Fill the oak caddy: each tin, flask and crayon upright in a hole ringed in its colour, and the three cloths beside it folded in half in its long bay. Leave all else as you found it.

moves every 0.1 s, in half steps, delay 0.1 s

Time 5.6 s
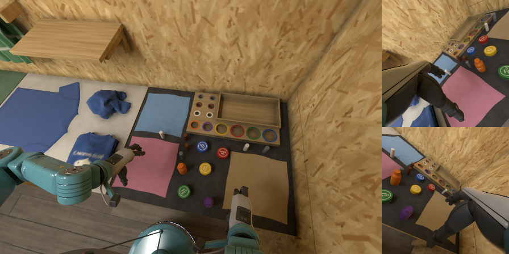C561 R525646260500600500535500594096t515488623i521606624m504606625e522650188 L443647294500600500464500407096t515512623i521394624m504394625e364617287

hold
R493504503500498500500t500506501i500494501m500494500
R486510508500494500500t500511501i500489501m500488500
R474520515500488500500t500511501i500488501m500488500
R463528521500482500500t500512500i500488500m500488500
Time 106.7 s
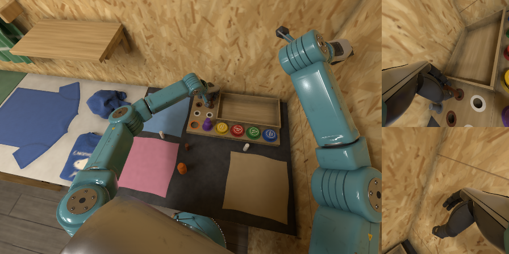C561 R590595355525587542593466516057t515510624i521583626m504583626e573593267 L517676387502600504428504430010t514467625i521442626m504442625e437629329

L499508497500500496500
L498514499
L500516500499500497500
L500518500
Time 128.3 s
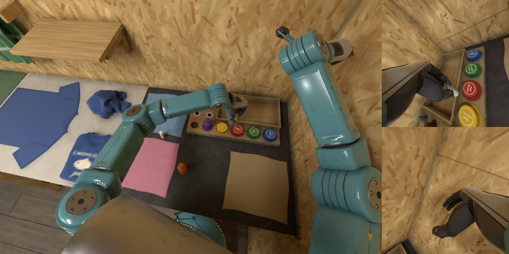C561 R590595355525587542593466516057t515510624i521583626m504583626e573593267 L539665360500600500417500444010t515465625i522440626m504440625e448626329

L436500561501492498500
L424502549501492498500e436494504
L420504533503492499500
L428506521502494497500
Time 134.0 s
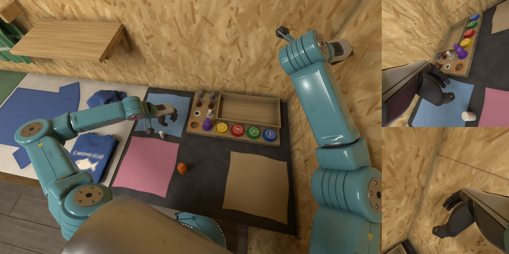C561 R590595355525587542593466516057t515510624i521583626m504583626e573593267 L465670352500600500424500435024t515473624i522434625m504434625e382613308

L452514472500500500500
L467520481
L480526487
L490524494
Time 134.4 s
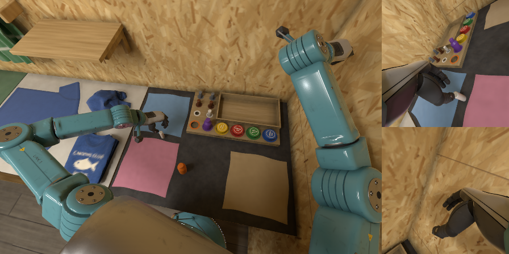C561 R590595355525587542593466516057t515510624i521583626m504583626e573593267 L456674346500600500424500435024t515473624i522434625m504434625e375604299

L497518498
L499510502
hold
L500500500
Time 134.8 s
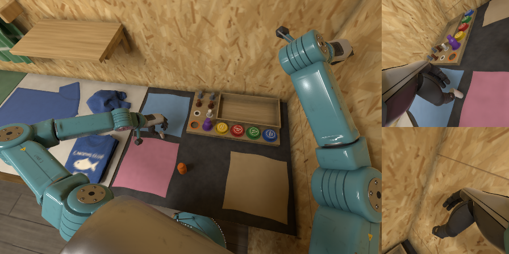C561 R590595355525587542593466516057t515510624i521583626m504583626e573593267 L455677346500600500424500435024t515473624i522434625m504434625e375605299

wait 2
L500504500t500504500i500496500m500496500
L500508500
L501516498
L501522498
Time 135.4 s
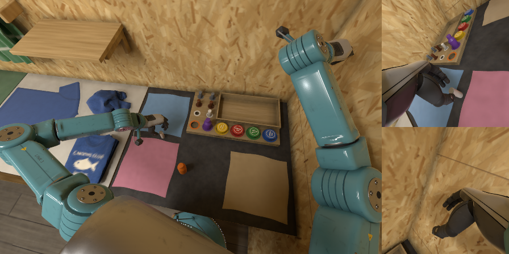C561 R590595355525587542593466516057t515510624i521583626m504583626e573593267 L455679346500600500424500435031t515476624i522430625m504430625e376605300

L501522498
L500520500502498501500
L500514500
L500510500
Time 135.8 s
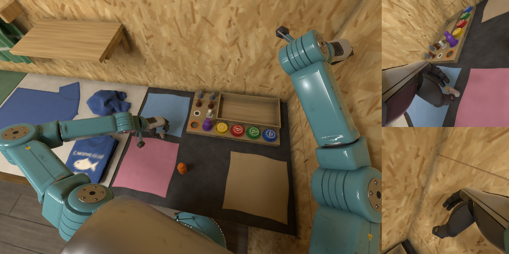C561 R590595355525587542593466516057t515510624i521583626m504583626e573593267 L455683345500600500425500434031t515476624i522430625m504430625e376607301

hold
hold
hold
Lt500495500i499504500m501505500
hold
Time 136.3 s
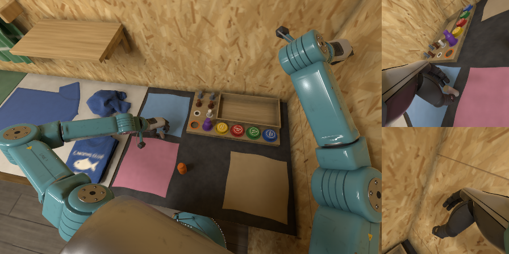C561 R590595355525587542593466516057t515510624i521583626m504583626e573593267 L455683345500600500425500434031t515476624i522430625m504430625e376607301

Li500504500m500505500
Lt500496500i500504500m500505500
Li500504500m500505500
Lt500497500i500504500m500505500
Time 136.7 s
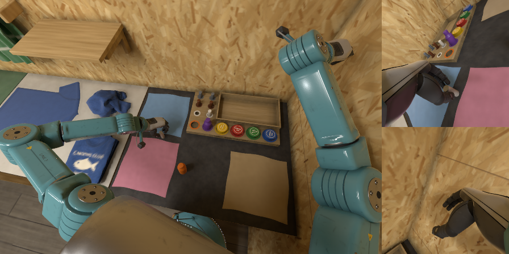C561 R590595355525587542593466516057t515510624i521583626m504583626e573593267 L455683345500600500425500434019t515470624i521435625m504437625e376607301

Lt500497500i500504500m500505500
Lt500496500i500504500m500505500
Lt500501500i500504500m500501500
Li500504500
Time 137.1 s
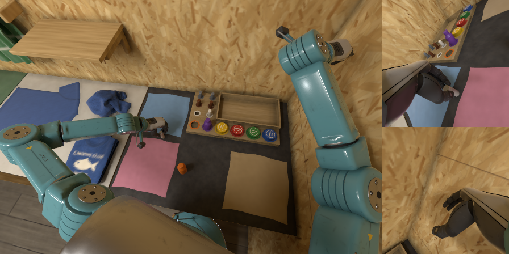C561 R590595355525587542593466516057t515510624i521583626m504583626e573593267 L455683345500600500425500434013t515469625i521440625m504441626e376607301

Lt500497499i500501500m500502499
Lt501491498i500502499m500504499
Lt501490498
Li500503499
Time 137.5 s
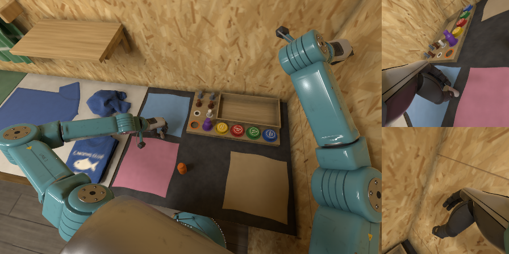C561 R590595355525587542593466516057t515510624i521583626m504583626e573593267 L455683346500600500425500434011t515468624i521441625m504442626e376607301

Lm500504498
Li500504498
hold
hold
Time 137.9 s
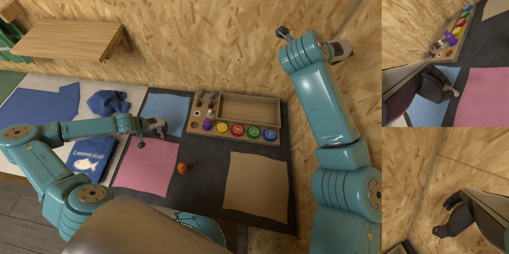C561 R590595355525587542593466516057t515510624i521583626m504583626e573593267 L455683345500600500425500434011t516467624i522441625m504442626e376607301

L500488500
L500474500t500492498
L500456500
L505446503
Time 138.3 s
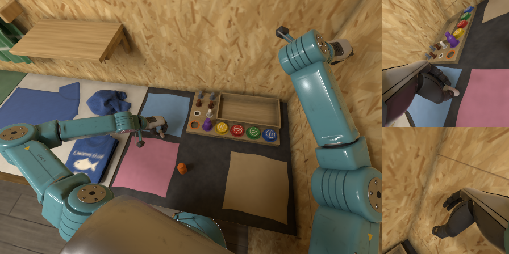C561 R590595355525587542593466516057t515510624i521583626m504583626e573593267 L455678345500600501425500434011t516467624i522441625m504442626e376605300

L523446517
L545454530
L565472543
L577488551501500498500e559556561
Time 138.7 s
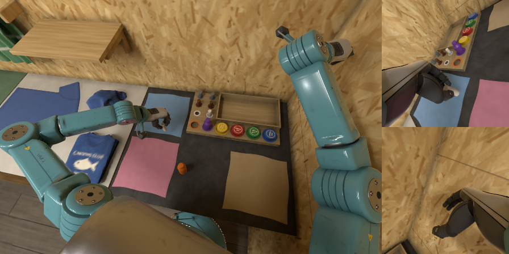C561 R590595355525587542593466515057t515510624i521583626m504583626e573593267 L464669351500600500425500434010t516467624i522441625m504442626e380610305

L581496556
L581498556501500498500t500491498i499504499m501505498
L580498553t500490497i499505499
L580498553
